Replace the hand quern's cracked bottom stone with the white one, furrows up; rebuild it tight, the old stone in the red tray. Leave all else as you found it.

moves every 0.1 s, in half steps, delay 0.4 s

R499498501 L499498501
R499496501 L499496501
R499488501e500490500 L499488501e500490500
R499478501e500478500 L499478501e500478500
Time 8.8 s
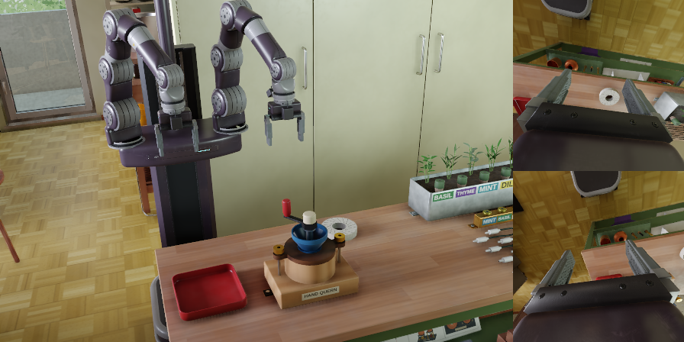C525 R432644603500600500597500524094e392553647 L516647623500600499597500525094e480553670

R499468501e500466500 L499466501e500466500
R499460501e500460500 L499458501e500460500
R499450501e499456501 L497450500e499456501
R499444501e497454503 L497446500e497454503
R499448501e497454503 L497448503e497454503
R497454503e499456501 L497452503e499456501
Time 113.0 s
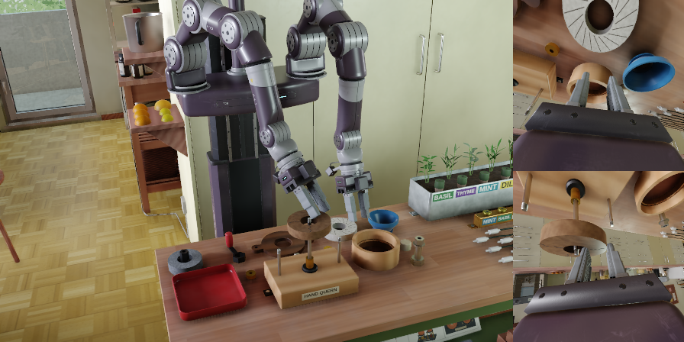C525 R531653520545574449571505570031e487551572 L564686563513593464591503542038e556563586

R401540483500520500500 L449514528476526490500
R401556483499520502500 L464512520481518493500
R403566485498522501500 L480508511488510497500
R402566487498522501500 L493504504494504498500
R402564487498524501500
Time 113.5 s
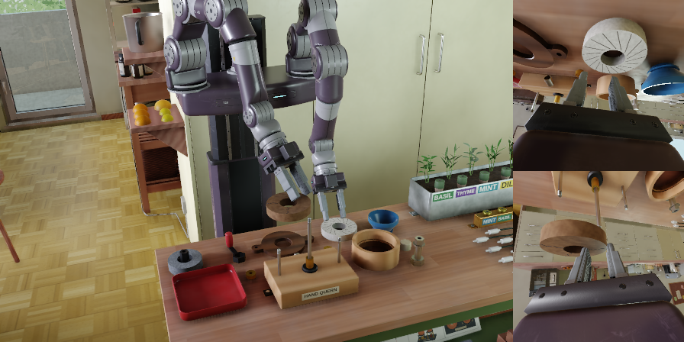C525 R516643517540573444578505563031e478538574 L548691572511578438599496513041e545578589

R402564487499524502500
R402566487499524502500
R403566485498524499500
R408572487498522501500
R420578491499520502500
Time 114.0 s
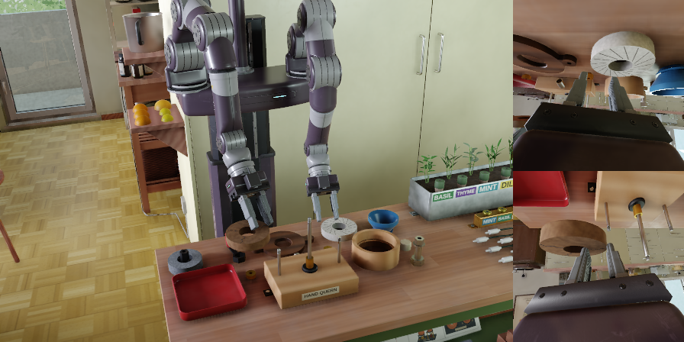C525 R492661513528573438588506547031e470550565 L544692574509573432600494507041e541585592

R441588495499516502500
R463592499499512502500
R481576501
R493552504
R499530502
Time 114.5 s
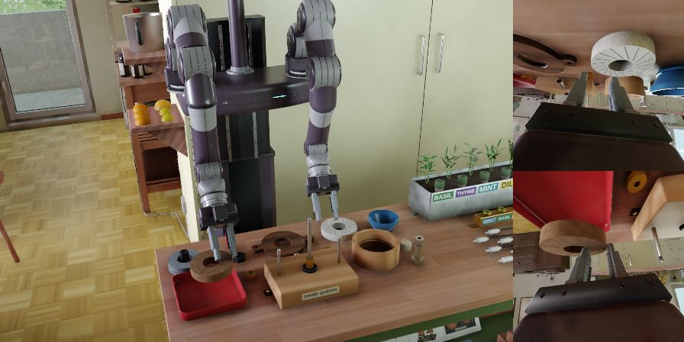C525 R469681509517573434595505530031e459569558 L544692573509573432600494507041e541585592

R501516504
R501506504
hold
hold
hold
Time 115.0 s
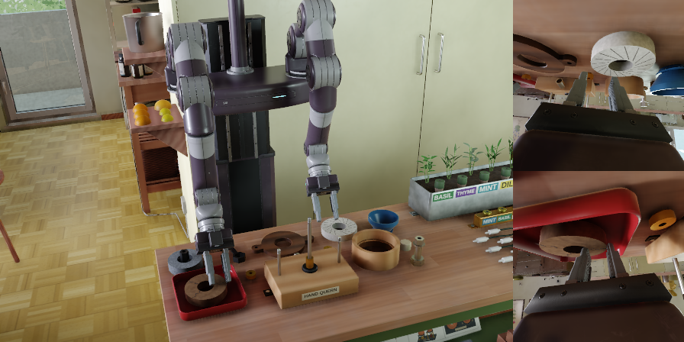C525 R466697509514573433596506526031e456587558 L544692573509573432600494507041e541585592

R499506502500500500510
L499504502
R500502500 L499508502
R499496502 L499510504500502500500
L499510504
R499496502 L499510504
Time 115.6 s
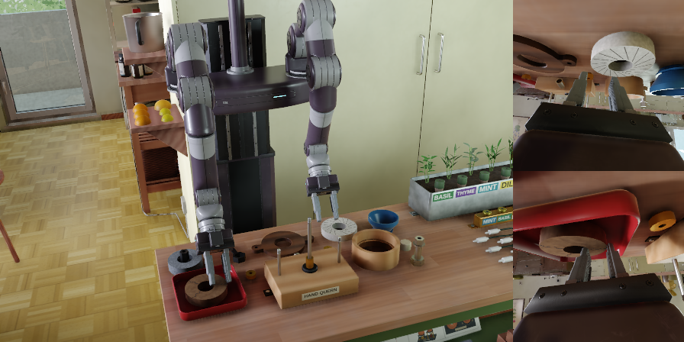C525 R466698509514573433596506526040e456588558 L544692574509573432600494507041e541585592

R499496502 L499510504
L498510501
L498510499
L499510502
R499496502 L499510504
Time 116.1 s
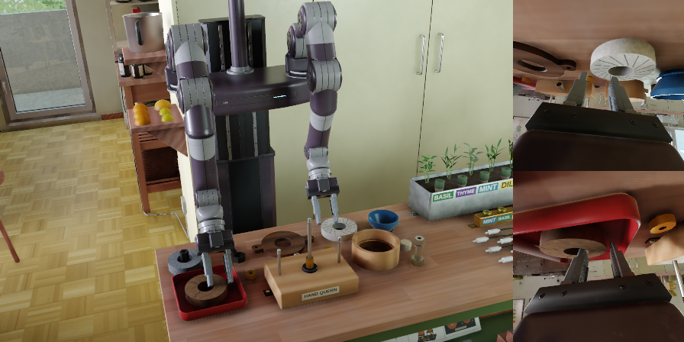C525 R466698509513573433596506526041e456588558 L544695574509573432600494506041e542588592

L499510504
L499510504
L499508502
hold
hold
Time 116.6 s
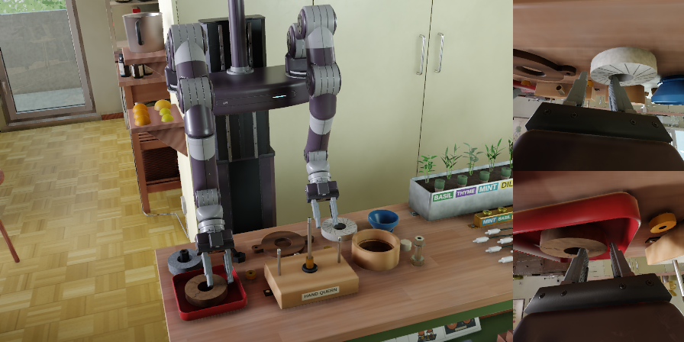C525 R466698509513573433596506526041e456588558 L544698574509573432600494506041e541591593

hold
hold
hold
R501498502
R503498503
hold
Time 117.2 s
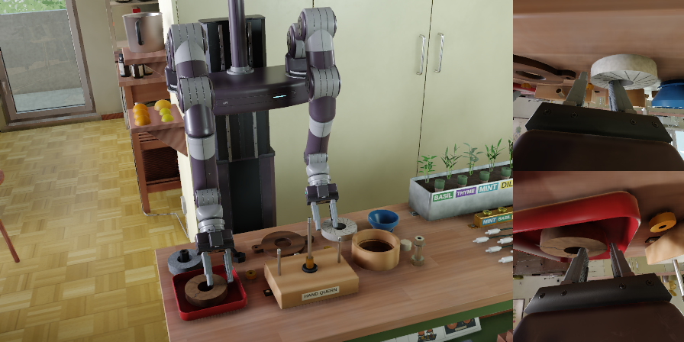C525 R466698509513573433596506526041e456587558 L544700574509573432600494506041e541593593

hold
hold
L499498502500500500460
hold
hold
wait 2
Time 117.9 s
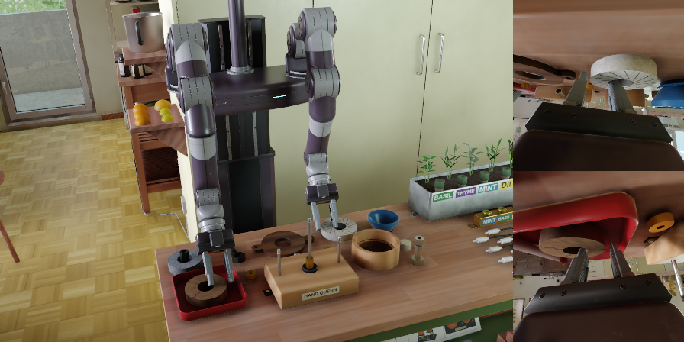C525 R466698509513573433596506526041e457587558 L544700574509573432600494506041e541592593

hold
R499486502 L502492501
R497472503502500499500 L500482500
R488458513506502500500 L497462495
R476454529512506501500 L493446488499504498500
R456466551516512500500 L483428469499508498500
R441484569521518499500 L474420450498512499500
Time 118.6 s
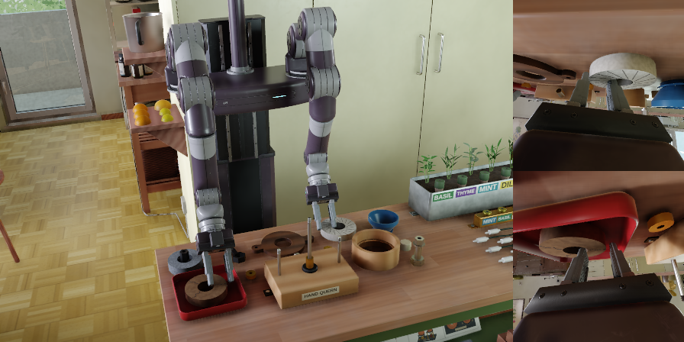C525 R466697509513573433596506526041e457587558 L544700574508573433600494506033e541592593

R429494581523522500500 L467418436498514499500
R426498586523524500497 L463422426498514499500
R428500587523526500500 L462424424498512499500
R433502582523526500500 L462424424498512499500
R448502563519520499500 L463424426498512499500
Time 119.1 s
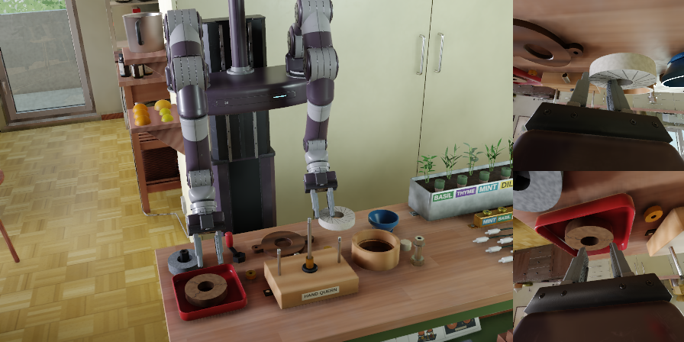C525 R460688517510579439598504521041e452573557 L541688570506574433600494503033e538577589

R464504544513516499500 L464424424498510499500
R481504524506510500500 L466424425499510498500
L465424427499510498500
R499500504 L465424427498508499500
L463426426498506499500
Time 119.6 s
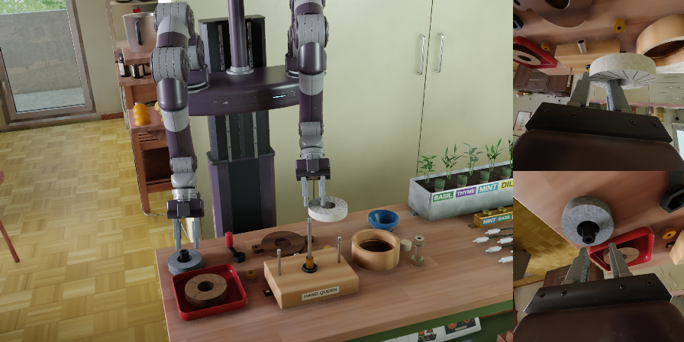C525 R441688539500590456600500499038e441568559 L531666549498574432599495491033e532555587

L464436424498506499500
L464454424498508499500
L471500439
L478546457498504499500
L489582479
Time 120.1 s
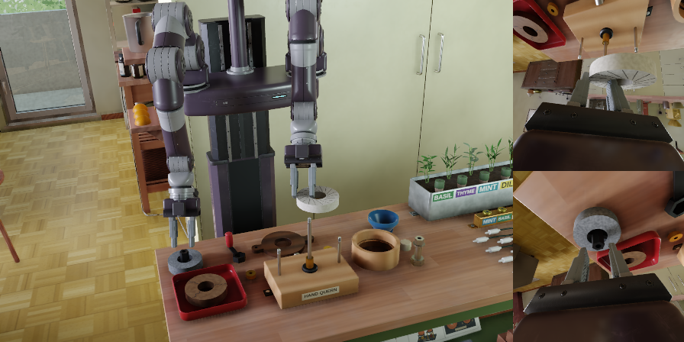C525 R438689542498591459600500495038e440568559 L522649531493574433599494484033e527539589

L497598495
L503608505
L504608509
L504592509
L504574509
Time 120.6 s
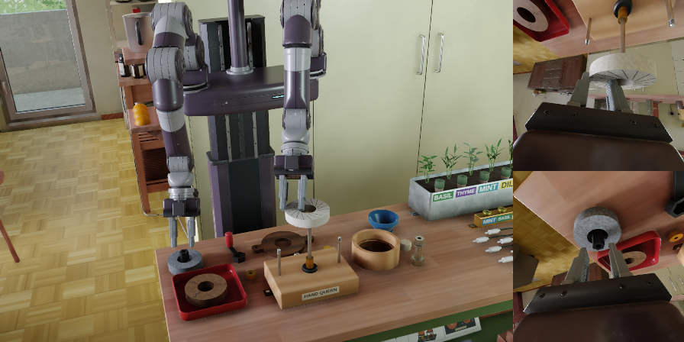C525 R438689541498591459600500495038e440568559 L514651514490573433598494479033e524547583

L504550507
L504526507
L503506505
hold
hold
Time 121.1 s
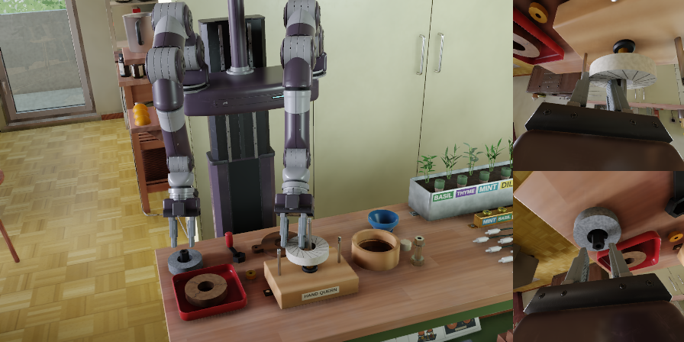C525 R438689542498591459600500495038e440568559 L514677513490573433598494479033e523570578

R501500502 L503500505
R501504502 L503504503499500498500
R501508502 L503508503
R501510502 L503508503
R501510502 L503508505
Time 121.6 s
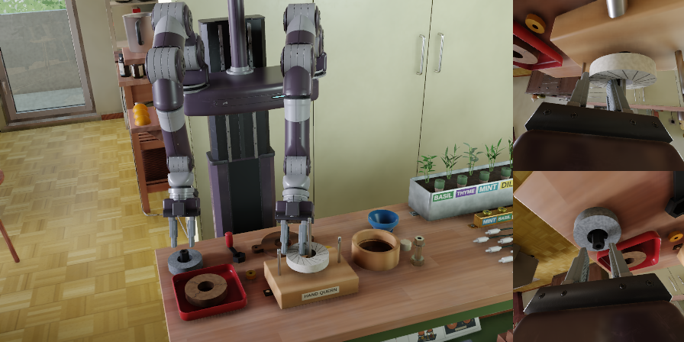C525 R438689542498591459600500495038e440568559 L514681514490573433598494479033e523574578

R503510503 L503506503
R501510502 L503508503
R501508502 L503508503
R501508504 L503506503
R501510504 L501506502
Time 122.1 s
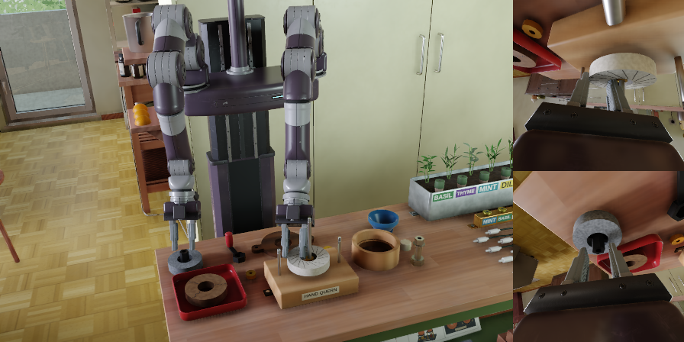C525 R438692542498591459600500495038e440571559 L515684514490573433598494479033e523576578

R499510502 L501508502
L501504502
R501500502
R501498502
hold
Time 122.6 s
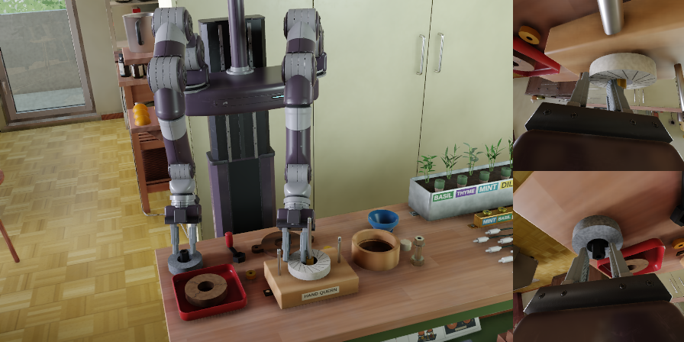C525 R439695542498591459600500495038e440574558 L515687514491573433598493479033e523579578

R501498502500498500462 L501500502500500500510
L499500502500500500506
hold
L503498503
L501492502
L501486502
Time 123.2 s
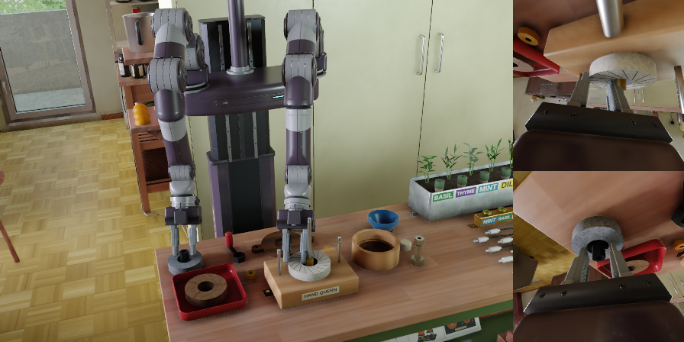C525 R439696542498591459600500495038e440575558 L515687514490573432598494479033e523580578

L501480504
L497474503
L495468505
L495466503
L498466501
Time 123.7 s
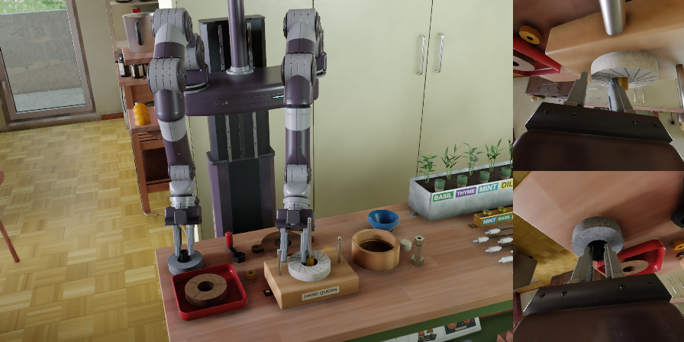C525 R439696542498591459600500496024e440575558 L515686514490573432598494479039e523579578

L499448502
L500424500
L500404500
L501394502
L509398506504494501500
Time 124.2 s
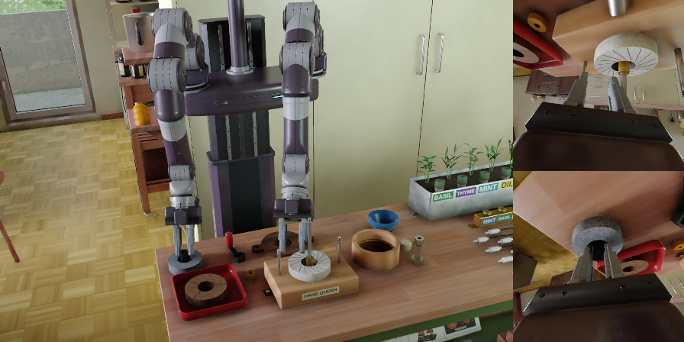C525 R439696542498591459600500496024e440575558 L514679514490573432598494479039e522572578

L522412512509488504500
L544450522517482506500
L568492534521476507497
L582526542525470508500
L589546548527466507500
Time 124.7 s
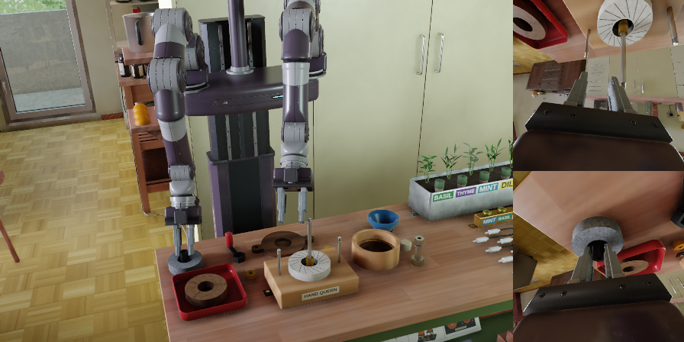C525 R439696542498591459600500496024e440575558 L514655515491574433598494481039e523550582

L592554551527462507500
R499498502 L592556553527460507500
L592554553527460509497
L590554552527462509495
L590554552527462509500
